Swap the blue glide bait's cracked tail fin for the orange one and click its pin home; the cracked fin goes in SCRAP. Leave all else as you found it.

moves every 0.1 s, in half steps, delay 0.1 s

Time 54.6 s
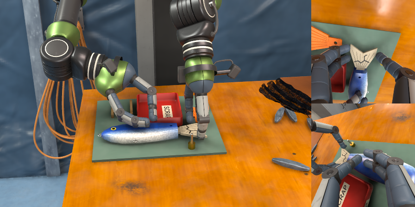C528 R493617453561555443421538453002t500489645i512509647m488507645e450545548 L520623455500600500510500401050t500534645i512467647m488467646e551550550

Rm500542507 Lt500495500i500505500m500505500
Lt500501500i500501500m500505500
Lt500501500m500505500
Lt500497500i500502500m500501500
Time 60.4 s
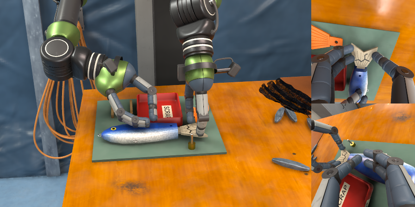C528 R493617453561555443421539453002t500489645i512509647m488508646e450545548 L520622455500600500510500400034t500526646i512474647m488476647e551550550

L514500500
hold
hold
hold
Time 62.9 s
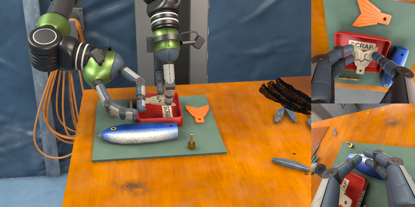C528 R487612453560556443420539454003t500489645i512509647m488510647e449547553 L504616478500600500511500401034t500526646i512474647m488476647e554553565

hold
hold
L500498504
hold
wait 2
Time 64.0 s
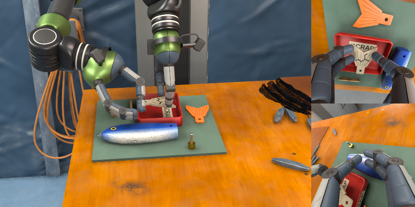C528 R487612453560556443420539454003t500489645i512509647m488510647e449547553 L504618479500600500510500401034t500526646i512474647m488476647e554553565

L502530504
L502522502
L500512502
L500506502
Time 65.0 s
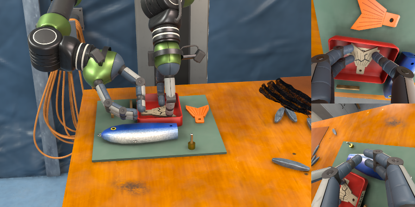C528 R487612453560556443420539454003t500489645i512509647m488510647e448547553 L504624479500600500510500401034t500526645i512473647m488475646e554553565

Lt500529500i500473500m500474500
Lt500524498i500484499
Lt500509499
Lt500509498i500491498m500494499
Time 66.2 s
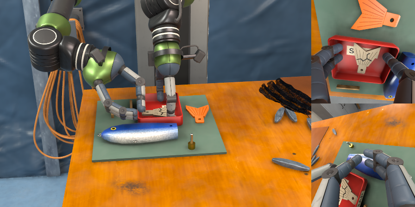C528 R487612453560556443420539454003t500489645i512509647m488510647e448547553 L504624479500600501510501401079t500548646i512453647m488451647e554553564

Lt500520496i500481497
Lt500521496i500480497m500486497
Lt500522496i500479497m500485498
Lt500523495m500484497
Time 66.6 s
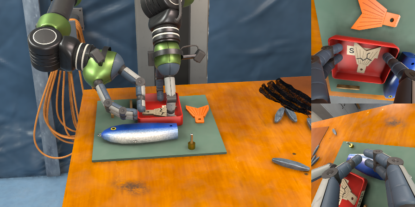C528 R487612453560556443420539454003t500489645i512509647m488510647e448547553 L504624479500600501510501401080t500548646i512452647m488451647e554553564

Lt500524495i500478496
Lt500526495i500477496m500483497
Lt500527494i500476495
Lt500528494i500475495m500482497
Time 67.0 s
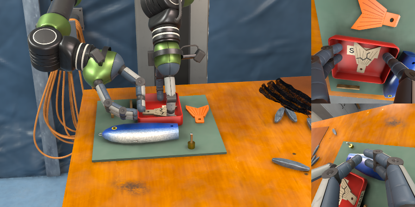C528 R487612453560556443420539454003t500489645i512509647m488510647e448547553 L504624479500600501510501401080t500548646i512452647m488450647e554553564

Lt500529494i500474495
Lt500530493i500473495m500481497
Lt500531492i500472494m500480496
Li500471494
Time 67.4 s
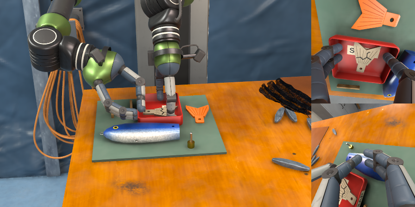C528 R487612453560556443420539454003t500489645i512509647m488510647e448547553 L504624479500600501511501401081t500549646i512452647m488450647e554553564

Lt500532491m500479496
Lt500533491i500470493m500478496
Lt500534491i500469493
Lt500535490i500468492m500477495
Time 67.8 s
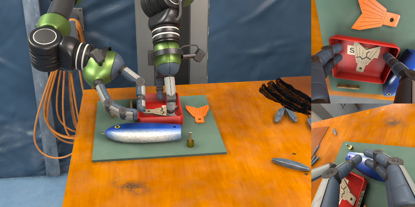C528 R487612453560556443420539454003t500489645i512509647m488510647e449547553 L504624479500600501511501401081t500549646i512452647m488450647e554553564

Li500467492
Li500466491m500476495
hold
Lt500536490i500465491m500475495
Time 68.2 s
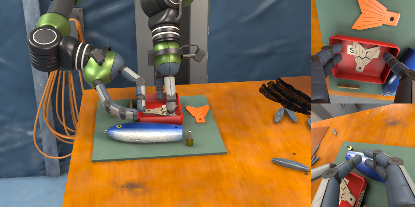C528 R487612453560556443420539454003t500489645i512509647m488510647e449547553 L504624479500600501511501401081t500549646i512452647m488450647e554553564

Li500464490
Li500463490m500474495
Li500463489m500474494
Li500462489m500473494
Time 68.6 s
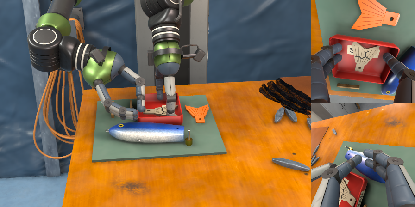C528 R487612453560556443420539454003t500489645i512509647m488510647e449547553 L504623479499600501511502401081t500549646i512451647m488450647e554553564

Lt500537489i500461488m500473493
hold
Li500460488m500472493
Li500460487
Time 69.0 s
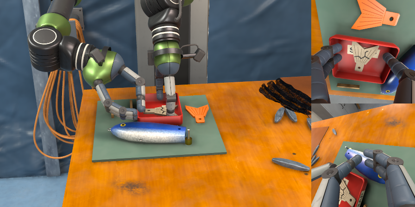C528 R487612453560556443420539454003t500489645i512509647m488510647e449547553 L504623479499600502511502401081t500549646i512451647m488449647e554553564

Li500459487m500471493
Li500458486
Lm500471492
Li500457486m500471492
Lm500471492
Li500457485m500470492
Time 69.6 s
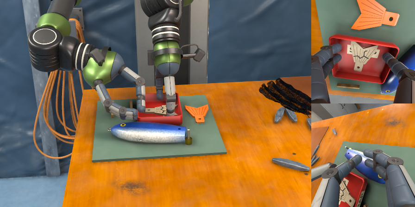C528 R487612453560556443420539454003t500489645i512509647m488510647e449547553 L504623479499600502511502401082t500548646i512450647m488449647e553553564

Li500456485
L502502504i500456484
L504496504m500470491
L510484503496498498500i500455484
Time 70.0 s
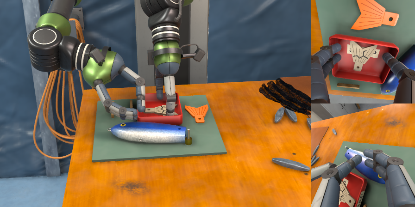C528 R487612453560556443420539454003t500489645i512509647m488510647e449547553 L504623479500600502511502401082t500548646i512449647m488448647e553553564

L519476504496492498500
L531474504498480498500
L539476505500464500500
L543484507500450500500m500471492
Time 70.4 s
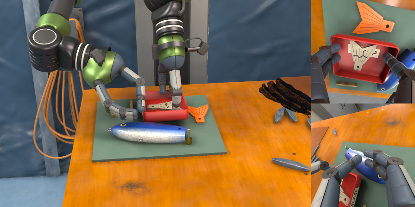C528 R487612453560556443420539454003t500489645i512509647m488510647e449547553 L508620479500600501518501402083t500548646i512448647m488447646e555553566

L543490507500440500500
L539492505500434500500
L537494504500432500500
L535496504500432498500
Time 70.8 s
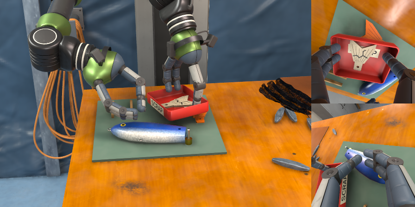C528 R487612453560556443420539454003t500489645i512509647m488510647e449547553 L515618480499600501552501414083t500548646i512448647m488447646e555553566

L535498504500434498500
L535496506500434498500
L535496506500434498500
L535498506500434500500
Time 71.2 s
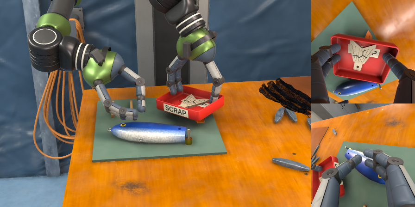C528 R487612453560556443420539454003t500489645i512509647m488510647e449547553 L521618480500600500581501442083t500548646i512448647m488447646e554553563

L535498506500434500500
L537498504500434500500
L535498504500438498500
L529500505500450498500m500471493
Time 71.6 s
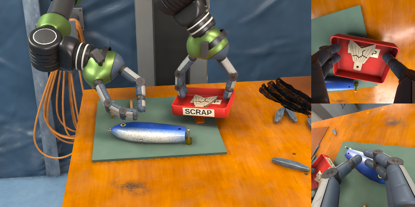C528 R487612453560556443420539454003t500489645i512509647m488510647e449547553 L527617481499600500598501479083t500548646i512448647m488447646e553552560

L521500506500462498500
L510500503500478500500
L504498502i500457484
Lm500472492
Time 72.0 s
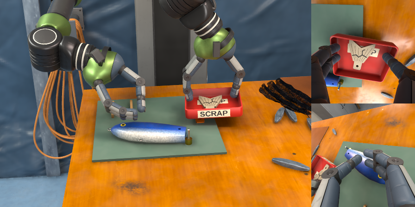C528 R487612453560556443420539454003t500489645i512509647m488510647e449547553 L530618481500600500600500500084t500548646i512448647m488446647e553552558

hold
Lm500473492
hold
L498498504500502500500
L495498509500506500500
L489498513500512500500
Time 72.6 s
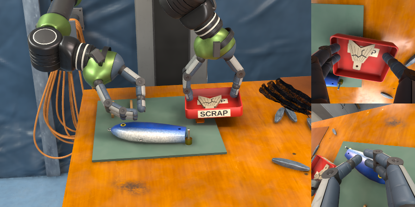C528 R487612453560556443420539454003t500489645i512509647m488510647e449547553 L530618481500600500600500500084t500548646i512448647m488446647e553552557

L486498516500518502500
L480498518500528502500m500474493
L476500519500536502500
L476500519498542502500
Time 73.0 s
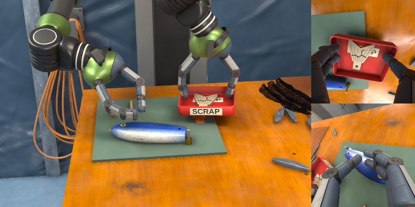C528 R487612453560556443420539454003t500489645i512509647m488510647e449547553 L527618484499600500599501487084t500548646i512448647m488446647e553552560

L478498515498546504500
L479498511498548504500
L481498506500550504500
L480500504500550504500m500475493
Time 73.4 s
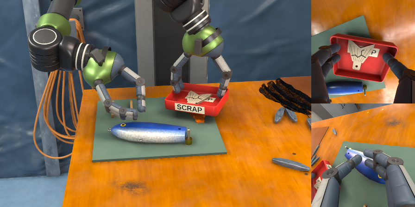C528 R487612453560556443420539454003t500489645i512509647m488510647e449547553 L523618486498600500592502461084t500548646i512448647m488446647e555553565

L482500502500550504500
L482500500498548504500
L482498498498548504500
L481498496498548504500
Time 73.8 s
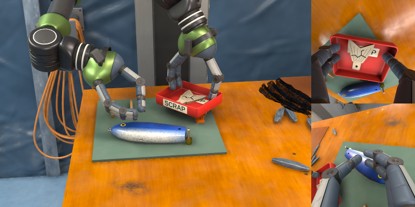C528 R487612453560556443420539454003t500489645i512509647m488510647e448547553 L520618486496600502576504435084t500548646i512448647m488446647e557554568

L481498494498548504500
L481500492498548504500
L479500490500548504500m500476493
L479502490500550502500
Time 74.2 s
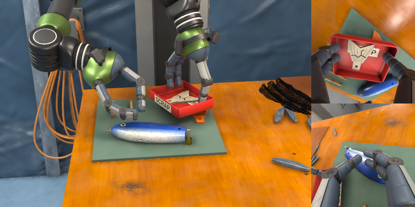C528 R487612453560556443420539454003t500489645i512509647m488510647e449547553 L516618485494600503554506416084t500548646i512448647m488446647e558554569

L474502487498550502500
L470502485498548504500m500476494
L466502484498544504500
L464504484500538504500
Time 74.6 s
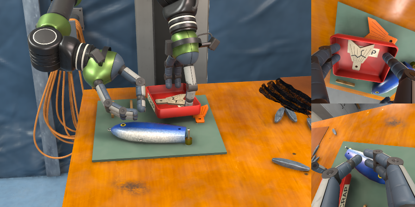C528 R487612453560556443420539454003t500489645i512509647m488510647e448547553 L511619482494600505526506404084t500548646i512448647m488446646e558554569

L462504484500530502500
L464504486500518502500m500477494
L471502489498510502500
L479502494
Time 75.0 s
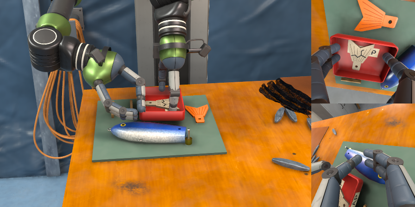C528 R487612453560556443420539454003t500489645i512509647m488510647e449547553 L505620479494600506510507401084t500548646i512448647m488446646e555553565

L488500497m500477495
hold
hold
L500498502
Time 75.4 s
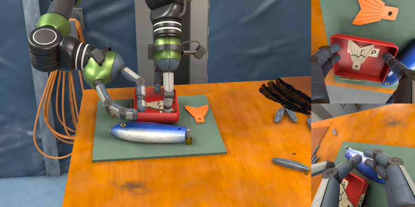C528 R487612453560556443420539454003t500489645i512509647m488510647e449547553 L503620478494600506508506401084t500548646i512448647m488446647e554553564

Lm500478495
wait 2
L500500504
hold
L503502506
L503504506
L503508506m500479495
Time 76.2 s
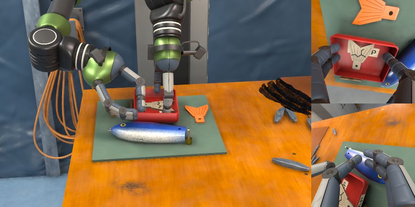C528 R487612453560556443420539454003t500489645i512509647m488510647e449547553 L503620479493600506508506401084t500548646i512448647m488446647e554553564

L502510504
L500510502
L500510502
L500506502500500500500
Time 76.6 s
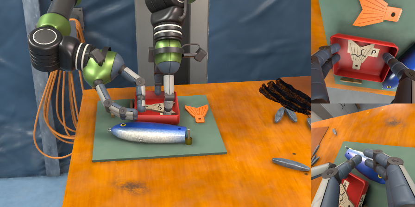C528 R487612453560556443420539454003t500489645i512509647m488510647e449547553 L503622479494600506508506401084t500548646i512448647m488446647e554553564

L502504502
L502504502
hold
Lm500480496
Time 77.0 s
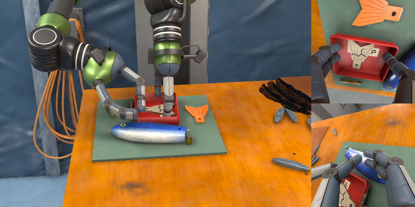C528 R487612453560556443420539454003t500489645i512509647m488510647e448547553 L503623479494600506508506401084t500548646i512448647m488446646e554553563

hold
Lm500481496
Lt500515498i500481496m500494499
Lt500501499i500506500m500509500
Lt500498499i500510500m500512500
Lt500497499i500512500m500513500
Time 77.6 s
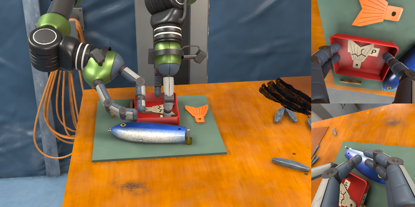C528 R487612453560556443420539454003t500489645i512509647m488510647e449547553 L503623479493600506508507401082t500548646i512449646m488449646e554553563

Lt500495500i500505500m500505500
Lt500495500i500505500m500505500
Lt500499500i500501500m500501500
Lt500496500i500504500m500504500
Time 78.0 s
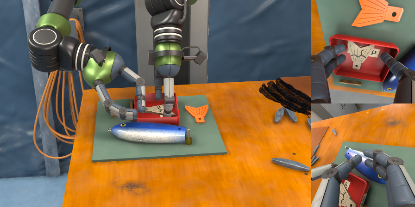C528 R487612453560556443420539454003t500489645i512509647m488510647e449547553 L503623479494600506508506401068t500543645i512458647m488459646e554553564

Li500502500m500502500
Lt500496500i500503500m500503500
Lt500499500i500501500m500501500
L500492502
L502484502
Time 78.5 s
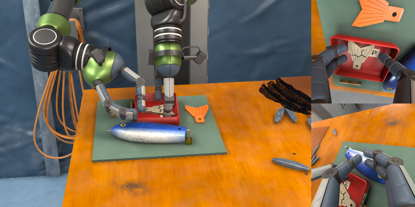C528 R487612453560556443420539454003t500489645i512509647m488510647e449547553 L503623479494600506508506401062t500540645i512461647m488461646e554553564

L506474503500496500500
L515470504500488500500
L527474505500470498500
L541482505498452498500
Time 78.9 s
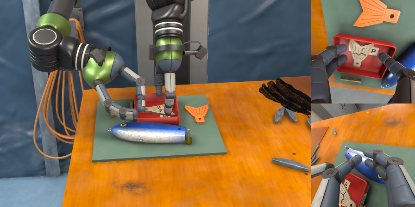C528 R487612453560556443420539454003t500489645i512509647m488510647e449547553 L504620479493600506511506401062t500540645i512461647m488461646e554553564

L547490507498436496500
L549496508498428496500
L547498509499424494500
L547500507499422494500
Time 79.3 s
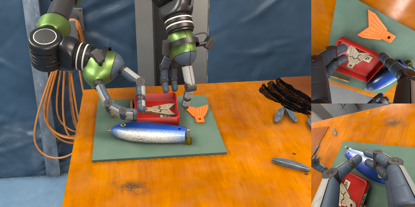C528 R487612453560556443420539454003t500489645i512509647m488510647e449547553 L511618480493600503543505410062t500540645i512461647m488461646e556553566

L545498505499420494500
L543500507499420494500
L543498507501420494500
L543500507502422496500
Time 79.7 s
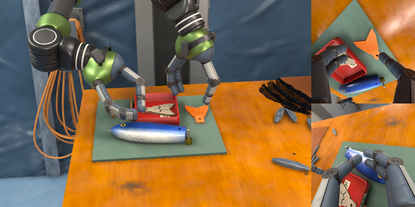C528 R487612453560556443420539454003t500489645i512509647m488510647e448547553 L519618481496600499580503440062t500540645i512461647m488461646e554553564

L545500505502422496500
L545500505504426496500
L537500504504440496500
L527500505502456498500
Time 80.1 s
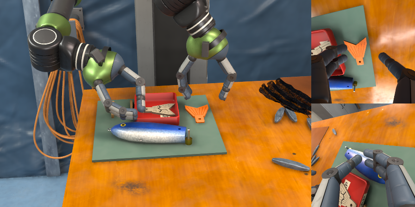C528 R487612453560556443420539454003t500489645i512509647m488510647e449547553 L527618481499600499599501484062t500540645i512461647m488461646e553552559

L515500504502476498500
hold
hold
L500500502500500500500
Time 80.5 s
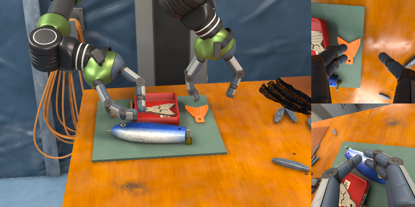C528 R487612453560556443420539454003t500489645i512509647m488510647e449547553 L530618481500600500600500504062t500540645i512461647m488461646e552552557

hold
Lt500504500i500496500m500496500
L500502502t500513500i500487500m500487500
L500504502t500513500i500487500m500486500
L500510502m500490500
